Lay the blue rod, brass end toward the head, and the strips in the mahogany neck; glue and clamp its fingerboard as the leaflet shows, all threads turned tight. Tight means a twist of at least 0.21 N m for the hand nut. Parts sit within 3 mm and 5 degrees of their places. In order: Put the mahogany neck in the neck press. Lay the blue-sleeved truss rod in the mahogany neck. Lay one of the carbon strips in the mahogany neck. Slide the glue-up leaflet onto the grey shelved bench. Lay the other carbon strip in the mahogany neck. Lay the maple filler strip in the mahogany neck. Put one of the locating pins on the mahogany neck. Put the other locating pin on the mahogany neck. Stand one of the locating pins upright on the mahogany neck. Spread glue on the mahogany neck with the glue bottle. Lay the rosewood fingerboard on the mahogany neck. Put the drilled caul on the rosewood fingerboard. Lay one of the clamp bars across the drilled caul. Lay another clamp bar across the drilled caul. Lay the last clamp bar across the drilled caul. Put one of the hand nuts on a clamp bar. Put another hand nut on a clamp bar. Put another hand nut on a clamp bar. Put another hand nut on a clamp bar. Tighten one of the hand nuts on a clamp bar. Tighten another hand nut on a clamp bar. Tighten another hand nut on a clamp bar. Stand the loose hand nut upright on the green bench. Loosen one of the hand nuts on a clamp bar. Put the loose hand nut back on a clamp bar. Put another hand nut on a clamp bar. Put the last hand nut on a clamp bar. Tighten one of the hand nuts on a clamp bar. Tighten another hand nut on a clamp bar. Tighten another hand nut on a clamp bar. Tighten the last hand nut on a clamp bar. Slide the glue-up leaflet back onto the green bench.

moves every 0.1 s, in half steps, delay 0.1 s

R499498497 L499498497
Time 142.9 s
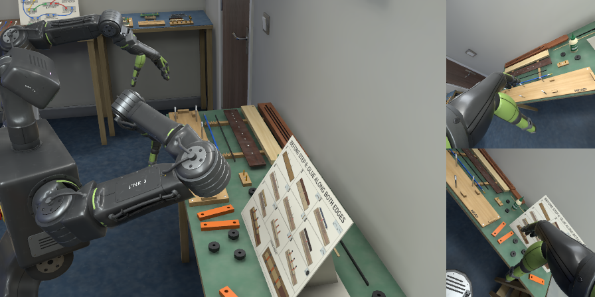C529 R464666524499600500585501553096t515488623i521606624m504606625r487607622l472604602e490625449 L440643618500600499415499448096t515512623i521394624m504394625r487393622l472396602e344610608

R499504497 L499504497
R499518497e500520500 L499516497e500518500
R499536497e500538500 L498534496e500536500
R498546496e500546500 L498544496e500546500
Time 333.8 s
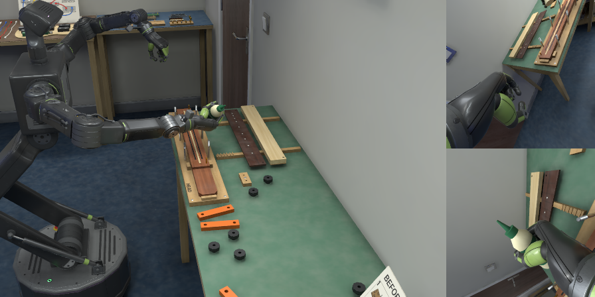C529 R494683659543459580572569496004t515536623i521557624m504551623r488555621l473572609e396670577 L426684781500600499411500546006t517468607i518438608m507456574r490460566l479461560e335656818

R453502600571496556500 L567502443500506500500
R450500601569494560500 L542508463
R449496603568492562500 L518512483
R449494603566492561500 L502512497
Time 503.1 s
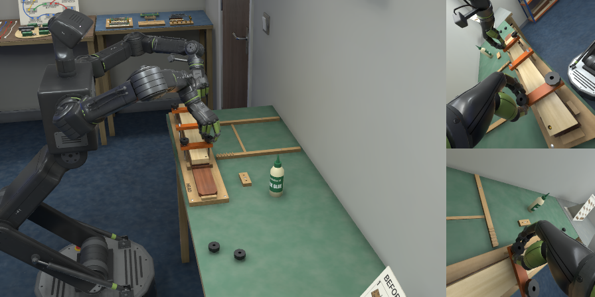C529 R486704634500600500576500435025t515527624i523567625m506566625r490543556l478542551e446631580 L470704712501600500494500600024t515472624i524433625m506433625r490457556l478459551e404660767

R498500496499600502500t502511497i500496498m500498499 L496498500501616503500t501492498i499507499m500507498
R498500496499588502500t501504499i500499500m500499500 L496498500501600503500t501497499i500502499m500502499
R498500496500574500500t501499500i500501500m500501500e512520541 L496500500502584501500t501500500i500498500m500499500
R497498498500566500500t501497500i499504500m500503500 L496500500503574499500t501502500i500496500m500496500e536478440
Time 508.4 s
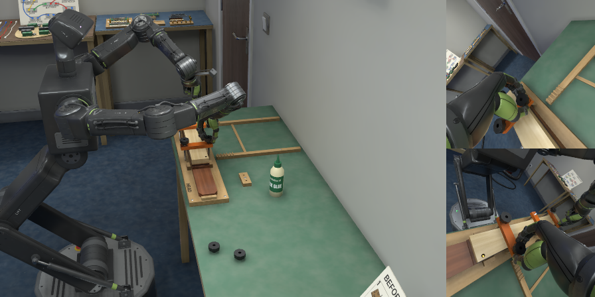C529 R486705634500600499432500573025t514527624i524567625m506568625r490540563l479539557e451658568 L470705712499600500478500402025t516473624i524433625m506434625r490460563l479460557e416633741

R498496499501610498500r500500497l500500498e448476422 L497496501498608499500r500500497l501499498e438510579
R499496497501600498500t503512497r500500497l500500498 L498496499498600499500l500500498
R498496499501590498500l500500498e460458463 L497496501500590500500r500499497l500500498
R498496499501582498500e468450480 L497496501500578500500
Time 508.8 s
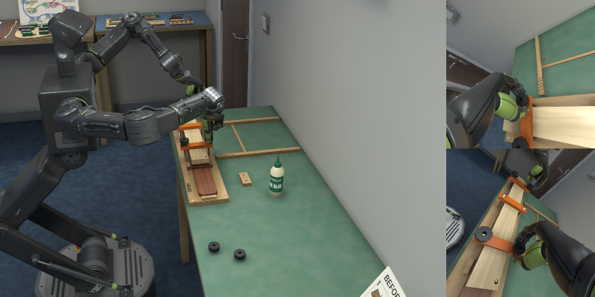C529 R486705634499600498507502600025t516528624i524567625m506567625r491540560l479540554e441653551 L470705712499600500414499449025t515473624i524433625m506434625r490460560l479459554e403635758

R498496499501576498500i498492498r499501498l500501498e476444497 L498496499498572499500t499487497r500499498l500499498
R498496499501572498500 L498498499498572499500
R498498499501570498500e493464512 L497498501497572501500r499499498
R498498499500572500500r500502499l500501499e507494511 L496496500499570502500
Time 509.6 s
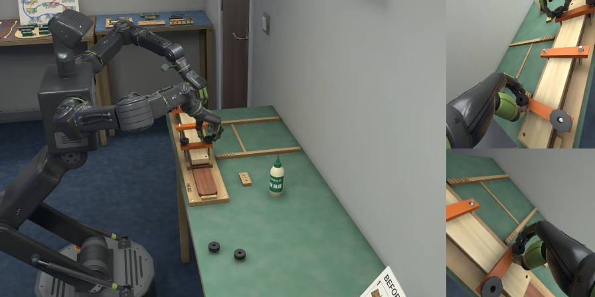C529 R486705634500600499593500538025t517527624i524567625m506567625r490542556l478542551e438644552 L470705712500600500416500554025t514473624i524433625m506434626r490458556l478458551e391649772

R500498496500584500500 L497498501499584502500
R500498496500590500500t500513497e533474580 L497498498500590500500t499488496r500499500
R500498496500598500500 L497498498500598500500
R499498494499608502500e529476601 L498498499500608500500
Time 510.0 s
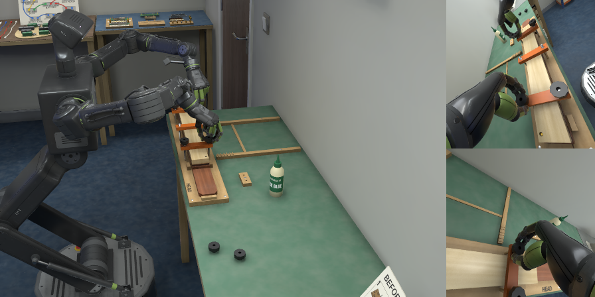C529 R486705634500600500597500477025t517526624i524566625m506565624r490543556l478542551e445641565 L470705712499600499463500593025t514473624i524433625m506433626r490458556l478458551e398657770

R499498494499616502500 L498498499500616500500
R498498496497618501500e517486601 L497498498501618498500
R498498496499612502500t500509498i499496499m500498500e506482591 L497498498503612499500t500492498i500504499m500505498
R496496495500596500500t501502500i500499500m500499500e499484573 L497496498502596501500t500499500i500501500m500501500
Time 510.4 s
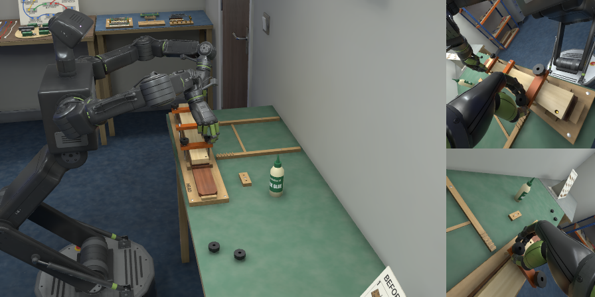C529 R486705634500600499549500413025t516526625i524566625m505565624r490543556l478542551e450638586 L470705712500600498544501590025t513473624i524434625m506434625r490457556l478458551e415661757

R496498495500582500500t501498500i500502500m500502500e500494557 L497496498502580501500t500501500i500498500m500498500
R497498498500568500500t501497500i500504500m500504500 L497498498503568499500t500503500i500496500m500496500e532474442
R498498499500540500500t501497500i500505500m500505500 L497498498503540499500t500503500i500495500m500495500
R498500496502514501500m500503500
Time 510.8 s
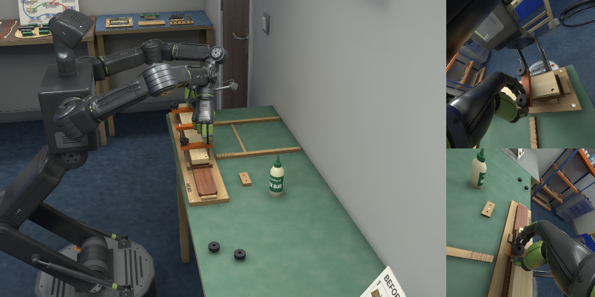C529 R486704634501600499488499401030t516523625i524568625m505567624r490543556l478542551e450636598 L470705712499600498588502547030t514476624i524432625m505432625r490457556l478458551e424659743

L497498501503502499500
R497498501
Lm500498500r500501504l500501503
Ri500501500m500501500r500499502l500499501 Lt501501500
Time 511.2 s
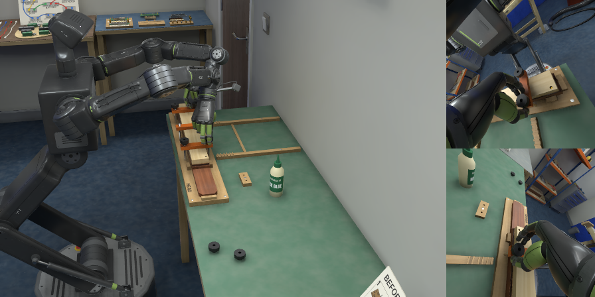C529 R486704634500600500482500402035t516521625i524571625m505570624r490543556l478542551e450637598 L470705712499600499591501542035t514478624i524428625m505428626r490457556l478458551e425658742

R498498499500470500500t499500499m501502500r500498506l500498505 L498498499500468500500i500499500m501499500r500503504l501503504
R498498499500422500500m501502501r500499504l500499504 L498498499501422498500r500501505l501502503e470496552
R498496499500392500500t499500500i500501500r500499507l501499506 L496498502501392498500r500501505l501501503
R497496501500382500500e480472435 L494496501498382499500r500499503e429494590
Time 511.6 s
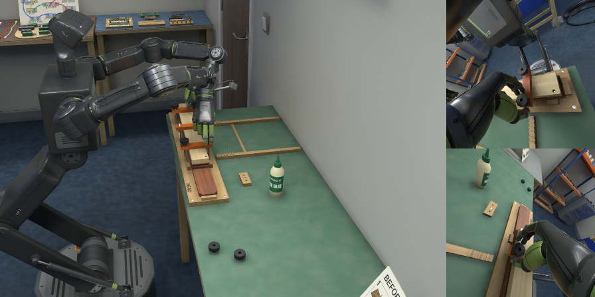C529 R486705634500600500509500400036t516521624i524572625m506572625r490541560l478540554e449635595 L470705712500600500577500564037t514479624i524427625m506427626r490460562l479461556e422658747

R497498501500382500500r500499504l501499504 L496496500498380499500r500500502l500500502
R498498499500382500500r500500502l500500502 L498496499498380499500e413486578
R499498497500390500500 L499496497498386499500l500500502
R499498497501398498500e473516405 L499496497498396499500r500500501
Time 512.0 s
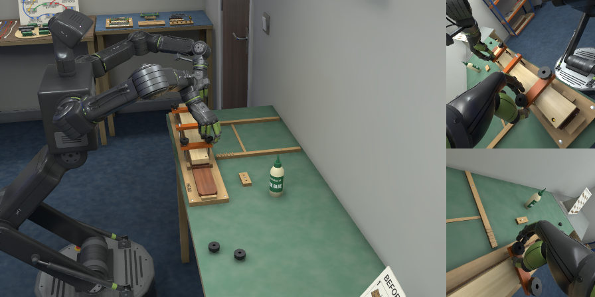C529 R486705634500600499582500443037t515521625i524573625m506572625r490540565l479539559e445631578 L470705712499600501500499600037t514479624i524427625m506427626r490460565l479461558e405655765

R499500497503406499500 L499496497499406497500e443462526
R499498497502418501500 L497496498499416497500
R499498497500428500500 L497496498499426497500e472444496
R498500499500432500500 L498498499498430499500
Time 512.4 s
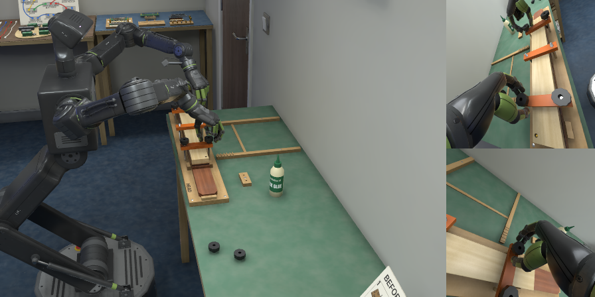C529 R486705634500600499599500511037t515521625i524573625m506572625r490540566l479539559e440635560 L470705712499600500435499576037t514479624i524427625m506427626r490460566l478461560e393648771

R498500499502432501500 L499498497498432499500
R499498497502432501500e485526464 L498498499500432500500e502466482
R499498497503434499500 L498496499500432500500e514494490
R500498500501432498500e502544478 L498498499500430500500e525516494
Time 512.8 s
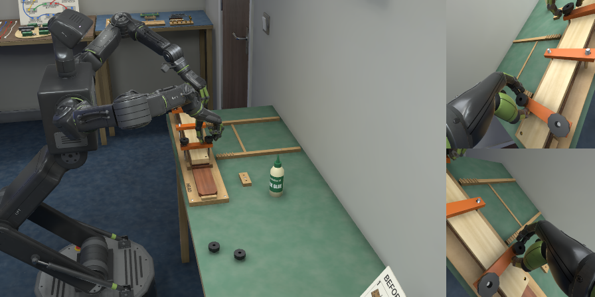C529 R486705634499600499581501558037t515521625i524573625m506572625r490540566l479539559e436641551 L470705712499600500406499534037t514479624i524427625m506427626r490460566l479461560e390637768

R500498500500428500500e513570482 L500498500500426500500e537524490
R499500497500426500500e521574497 L500498500500424500500
R499498497500422500500 L499498497501422498500
R497498498498414499500 L499496497501414498500
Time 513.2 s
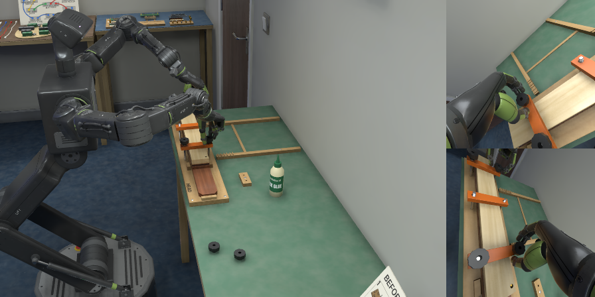C529 R486705634499600499541501591037t515521625i524573625m506572625r490540566l479539559e438653547 L470705712499600499402499481037t514479624i524427625m506427626r490460566l479461560e397640765

R497498501501408498500 L498496499500408500500
R498498503500398500500 L499498502500400500500e562480424
R498498503500388500500 L499500502499390502500e563482412
R496498502500382500500 L497500501499382502500e561492411
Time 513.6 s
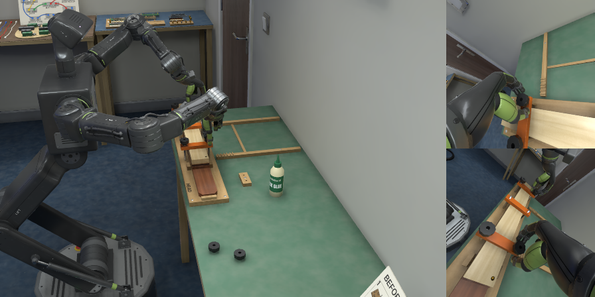C529 R486705634500600499474500597037t515521625i524573625m506572625r490540566l479539559e446660556 L470705712500600500436500424037t514479624i524427625m506427626r490460566l479461560e409635752

R497500501498382499500t500502500m500499500 L496500500499380502500t501499500m500502499
R497498501498394499500t500506500i500496500m500495500e534496604 L496498500502392501500t501496500i500504500m500506499e545518436
R496496502498410499500 L494500501501410503500m500505500e531506444
R497496501497422498500t500505500i500496500m500495500 L497498501500422500500t500496500i500504500m500504500e522504455
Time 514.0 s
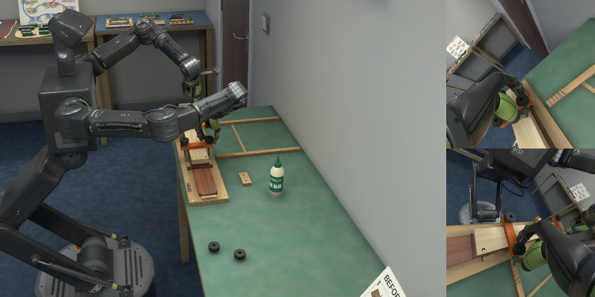C529 R486705634499600501411499545034t515523625i524572625m506571625r490540566l479539559e455662577 L470705712500600500515500401034t515478624i524428625m506429625r490460566l479461560e420636736

R497498498497440498500t499500500i500496500m500495500e509478557 L497496501500440500500t499500500i500504500m500504500
R498498499497468498500i500496501m500500499 L497498501500470500500t500502500i500504500m500504500
R498496499497514498500t499502499i500498500m500499499 L497498501500516500500t500501500i500499500m499500500
R498498499498568499500t500508498i499499499m500497498e490500449 L498498499498568499500t501494499i499501499m500502499r500500499l500500499
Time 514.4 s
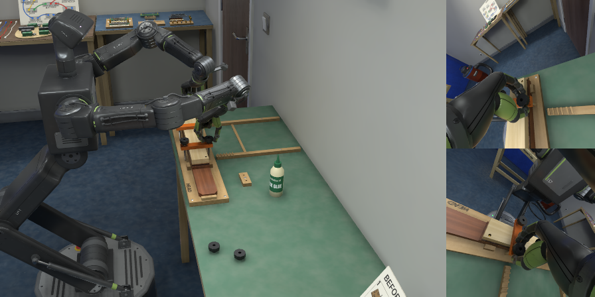C529 R486704634500600501400500504028t516524625i524567626m506567626r490540566l479539559e456658587 L470705712499600500555500416028t515476624i524433625m506434625r490460566l479461560e424637730

R498498499500604500500t501514497i499497499m500494499r500500497l500500497 L498498499498604499500t501488498i499503499m500504498r500500497l501500497e467470538
R498498499500616500500t502516496i499495498m499491498l501500497 L497498498500616500500
R498498499501620498500r500500497e460494392 L496498500502618501500t499489498i500505499m500505498r500500497l501499497
R498498499499620497500i499494498r500500497l501501498 L497498501500618500500i499506499m500507498r500500497l501499497
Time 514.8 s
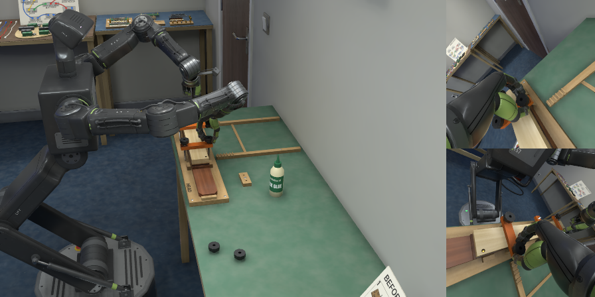C529 R486705634500600500423500563025t514527624i524566625m506567625r490540563l479539557e453659571 L470705712500600500492500400026t517474624i523433625m506433625r490460564l479461557e417632738

R498498499500616500500t503513497m500491497l500500498 L497498501500614500500t498489497m500507497r500500497
R498498499503608499500r500500497l500500498e451474431 L497496501498606499500r500500497l500500498
R499498497501598498500r500500497l500500498 L497498501498598499500r500500497l500500498
R498496499501586498500e464454470 L497498501500586500500l500500498
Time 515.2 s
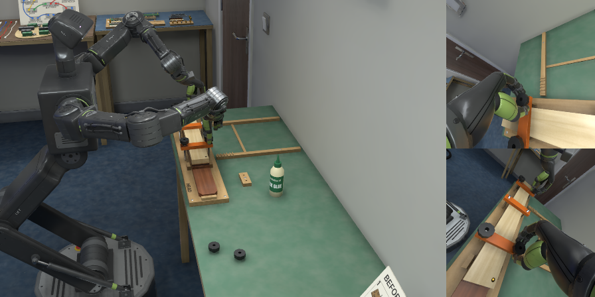C529 R486705634499600499496501600024t516528624i524567625m506567625r491540560l479539555e442655552 L470705712499600500420499440025t516473624i523433625m506433625r490460560l479460554e405633755

R498498499501578498500t501513497r499501497l500501498 L497498501500576500500r500499497l500499498
R498498499501574498500e478446501 L497498501498572499500
R498498499501572498500 L497498501498570499500
R498498499500572500500r500501499l500501499e498476511 L497498501499570502500
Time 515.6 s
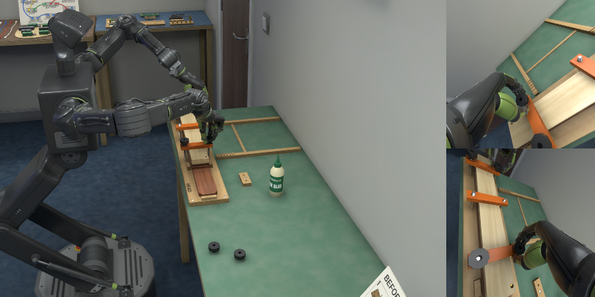C529 R486705634500600499554501584024t516527624i524567625m506566625r490541557l479540552e436644549 L470705712500600500400500496025t515473624i523433625m506433625r490459557l479459552e395640767

R499498497500572500500e514508511 L498498499499572502500i500507498r499499499l500499499
R499498497500574500500e524524515 L498498499497572501500e493540519
R499496497500576500500r500502499e531526526 L498498499498574499500e504564519
R499496497500576500500 L497498501500576500500e518566509
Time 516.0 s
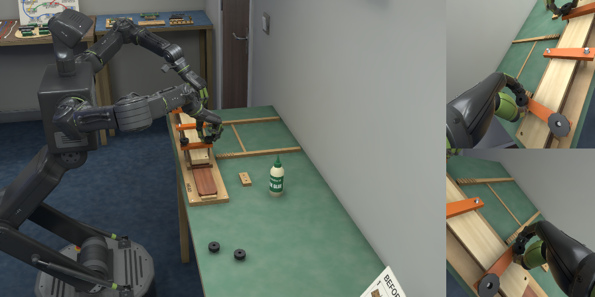C529 R486705634500600499589501545024t517527624i524567625m506566625r490542556l478541551e438643551 L470705712499600500412499547025t515473624i524434625m506433625r490458556l478458551e391646772

R499498497500578500500 L497496501500578500500t500494498i499503499m500506498r500498499
R499498497498586499500 L497498501500586500500t501492498
R499498497498594499500 L497498501500592500500t501491498i499505499m499507498r500499500
R500498496500602500500t499514496m500493497e528474594 L498498499500602500500t501489498m499508498
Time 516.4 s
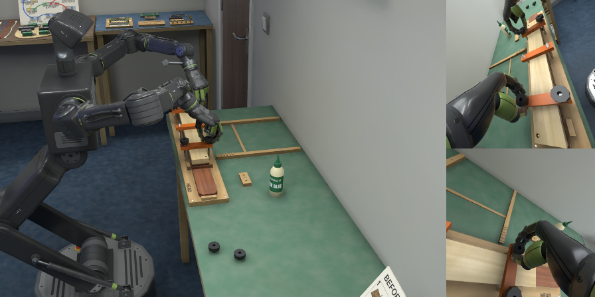C529 R486705634500600499599500487024t517527625i524566625m506565625r490543556l478542551e444642563 L470705712500600500453500588026t515473624i524433625m506432625r490457555l478458551e396658772

R499498494500612500500 L498498499502612501500
R498498496500616500500e521486601 L498498499502616501500e587506422
R498498496499618502500t500514496i499496499m500495498e510476601 L497498498502618501500i500506498
R498498496499606502500t500506499i500498500m500498499e502480587 L497498498500606500500t500495499i500503499m500503499
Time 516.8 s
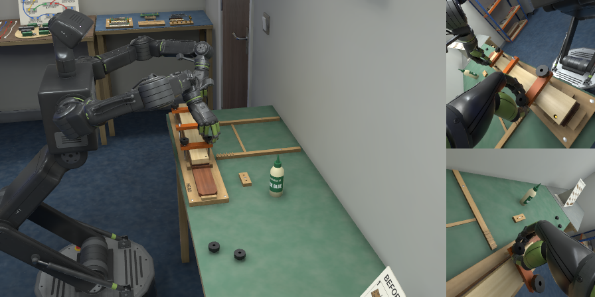C529 R486705634500600500560500420024t516526625i524565625m506565625r490543556l478542551e450639583 L470705712500600499531501595025t515473624i523433625m505433625r490457556l478458551e412662760

R495498497500588500500t501500500i500501500m500501500e502494565 L497498498500588500500t499500500i500499500m500499500
R495496497500578500500t501497500i500503500m500502500e501500550 L497498498503578499500t500502500i500497500m500497500e538484436
R498498496500558500500t501496500i500505500m500504500 L497498498503558499500t500504500i500495500m500495500e527472451
R499498497500528500500t501495500i500506500m500506500r500499502l500499502 L497498498503528499500
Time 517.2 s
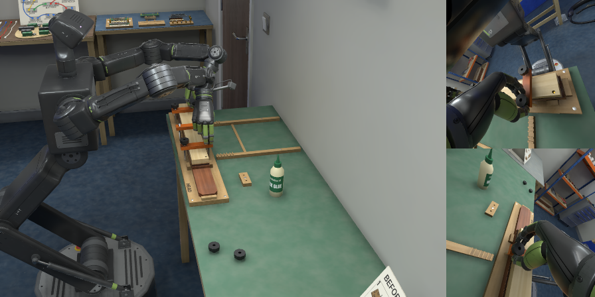C529 R486705634500600499494499400028t515523625i524567625m506566625r490543556l478542551e450636597 L470705712500600498585501553029t516476624i524432625m505432625r490457556l478458551e424660745

Ri500504500r500498506l500499503
Rt500499499m500503500r500498504l501497504 L497498501m500498500r500500503l500501501
Rt500501500i500500501r500497504l501499505 Li500499501r500503506l501502505
Ri500500501r500498504 Lt500501500m501499500r500501504l500501504
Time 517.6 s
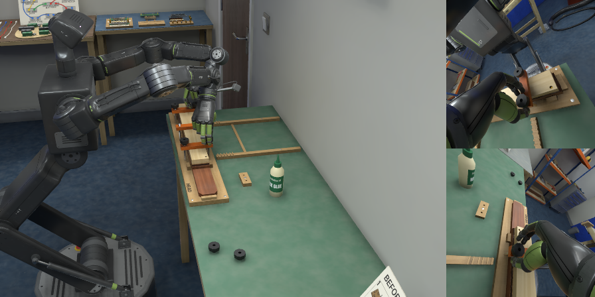C529 R486705634500600499482499402038t516519624i524572625m506572625r490541560l478540554e450636599 L470705712500600499591501542035t515478624i524428625m505428625r490457557l478459551e425658742

R498500499500492500500l500500503 L498498499500492500500r500502505l501501506
R498500499500450500500 L498498499500452500500r500501505
R498498499502406501500r500500502l500500502e484472462 L497498501501408498500r500502503l501501504e458498566
R497494501500386500500t499500500 L494498501501386498500r500500502
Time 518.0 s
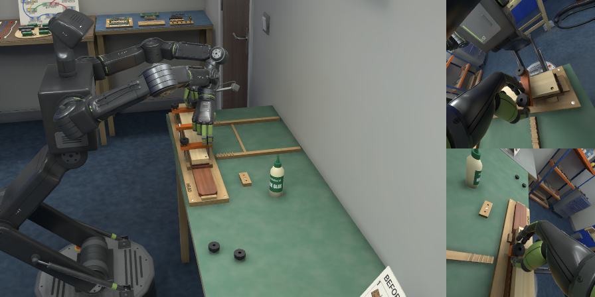C529 R486705634500600499497499400037t516520625i524572626m506573625r490539564l478539559e450635597 L470705712500600499584501555037t515479624i524427626m506427625r490460564l479461558e423658745

R496494500500382500500r500501501 L494496501500380500500e426492588
R498498499500382500500r500501501 L498496499498380499500
R499500497500386500500e477500405 L499496497498382499500e416482570
R498500499502394501500 L499496497497390498500
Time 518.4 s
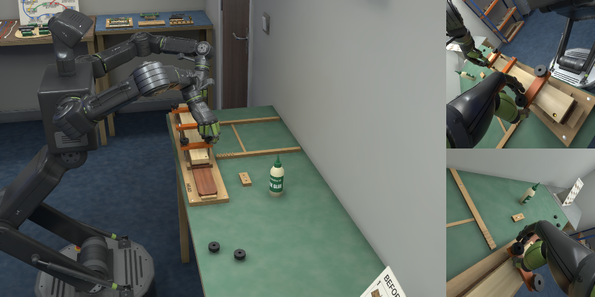C529 R486705634500600499574499433037t515520625i524572626m506573625r490540566l478539560e446630582 L470705712499600501513499599037t515479624i524427626m506427625r490460566l479461559e408656763

R498498499503402499500e473520407 L498496496498398496500e434468537
R499498497503410499500 L498496496499408497500
R499498497500422500500 L498496496498420499500e465448504
R501498498500430500500 L499496497498428499500
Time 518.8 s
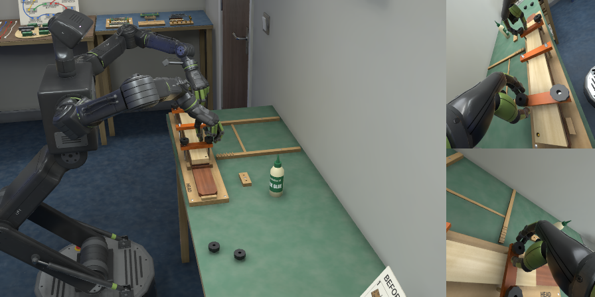C529 R486705634500600499600500502037t515520625i524572626m506573625r490540566l478539560e440634562 L470705712499600500441499581037t515479624i524427626m506427625r490460566l479461559e394650771

R501500498502432501500e480526452 L498496499498432499500e486438481
R499500497503432499500 L498498499500432500500e496452481
R498498499503432499500 L498498499500432500500e507482488
R498498499500434500500 L498498499501432498500e518508495
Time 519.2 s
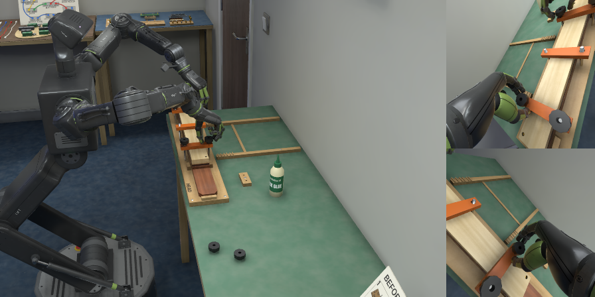C529 R486705634500600499586501552037t515520625i524572626m506573625r490540566l478539560e436639552 L470705712499600500409499540037t515479624i524427626m506427625r490460566l479461559e390638768

R500496500500432500500e508558479 L500498500501430498500
R500498500500426500500e518584483 L500498500500426500500e535488470
R500500496500424500500 L501496498500424500500
R498500496500420500500 L499498497500418500500
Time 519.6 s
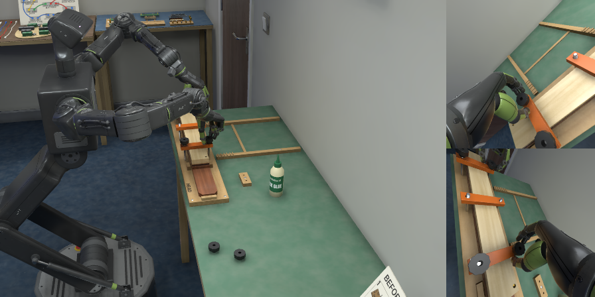C529 R486705634499600499548501587037t515520625i524572626m506573625r490540566l478539560e437651547 L470705712499600500401499489037t515479624i524427626m506427625r490460566l479461559e395637765

R497498501501412498500 L498498499500412500500e555470435
R496498502501404498500 L497498501500406500500
R497498501500394500500 L499498502500394500500e563484419
R499498502498386499500 L497500501500386500500
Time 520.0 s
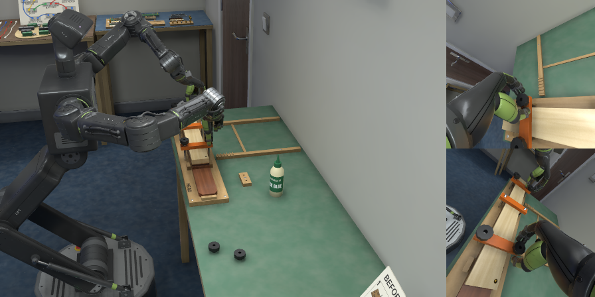C529 R486705634500600500486500599037t515520625i524572626m506573625r490540566l478539560e444659553 L470705712500600500427500432037t515479624i524427626m506427625r490460566l479461559e406632753

R499498502498382499500 L497500501500382500500e560508417
R496500502498384499500t500506500i500494500m500496501 L497500501499384502500t500495500i500506500m500505500
R496498502498398499500e531496600 L496498500499398502500
R497496501497414501500t500506500i500494500m500495500 L496498500499414502500i500507500m500505500
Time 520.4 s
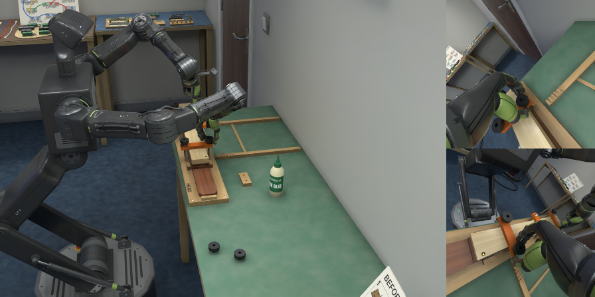C529 R486705634500600501416500554035t515522625i524571626m506572625r490540566l478539560e454662574 L470705712500600500504500400035t515478624i524429626m506428625r490460566l479461559e419633737

R497496501497426498500t500505500i500496500m500494500e509480567 L496498500500426500500t500496500m500505500
R497498501497452498500t500505499i500497499m500497499r500500499l500500499 L496498500500454500500t500499499m500501499
R498496499497488498500t500511497i499495498m500497498r500500497l501500497 L496498500500488500500t501493498i499504498m500502498r500500499l500500499
R498498499498542499500t499514496i499493498m500495497e495496473 L497500501500542500500t501488497i499507498m500504498r500500497l500500497e490486508
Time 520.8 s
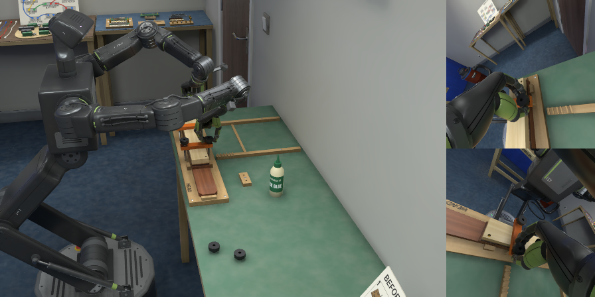C529 R486705634499600501400499505026t516525625i524566626m506567626r490540566l478539560e456659587 L470705712500600500553500415027t515475624i524434626m506433626r490460566l479461559e424638731

R497498498498590499500t499514496r500500497l501500497 L498498499500590500500t502486497i498508498m500505499l501500497
R496496500498612499500i499493498r500500497l501500497e474496403 L497496498500612500500r500500497
R497498501501618498500t502513497m500493498r500500497 L497498501500618500500t501487497i499509498m500505499r500500497l501499497
R500498500501620498500r500500497l500500498e455490396 L497498501500618500500e448486571
